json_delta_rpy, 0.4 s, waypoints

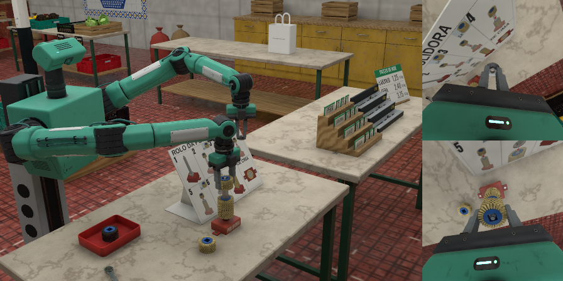R 745 1 182, 0 1 -100, 42 91 1, 57. L 715 261 267, 0 0 -100, 92 39 0, 16. Base. Camera 1284 -1365 919, -37 86 -36, 92 38 -3

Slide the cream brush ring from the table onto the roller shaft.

{"right": {"position": {"x": 1.0, "y": -0.4, "z": -35.9}, "rotation": {"roll": 0.0, "pitch": -0.1, "yaw": 0.0}, "grip": 0.48}, "left": {"position": {"x": 0.3, "y": 0.0, "z": -0.1}, "rotation": {"roll": 0.1, "pitch": 0.0, "yaw": 0.0}, "grip": 0.00}, "base": {"forward": 0.1, "left": -0.1, "turn_left": 0.0}}
